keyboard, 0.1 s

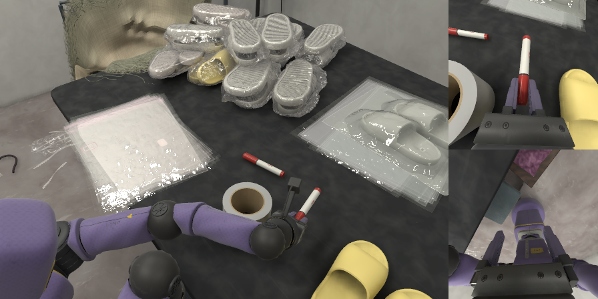R -95 609 220, 0 100 0, -13 0 -99, 68. L 159 662 471, 48 56 67, 81 0 -58, 17. Camera 744, -1 69 73, 100 1 0

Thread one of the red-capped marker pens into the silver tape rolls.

L> a2 r3 k1 q1 x17
